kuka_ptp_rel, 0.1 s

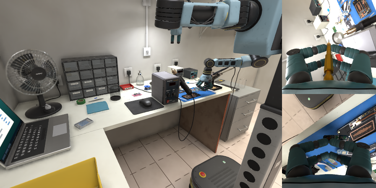R joints 25 21 -56 90 32 -85 -8, 404 -74 785, 2 4 -100, 51 86 5, 0, tips 19 -8 109, 19 8 109, -19 6 108, -19 -6 108. L joints 83 84 -71 135 -93 56 -164, 459 200 1170, 55 -42 -72, -57 44 -69, 4, tips 19 10 109, 19 -11 109, -19 -5 108, -19 6 107. Torso joints 786. Base. Camera -335 847 1214, 83 -41 -39, -45 -89 -2

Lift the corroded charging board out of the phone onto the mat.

R: PTP_REL {A1 -1.43, A2 -0.14, A3 1.46, A4 0.79, A5 -1.60, A6 -0.68, A7 5.99}
R: GRIP(0.0)
L: GRIP(0.0)
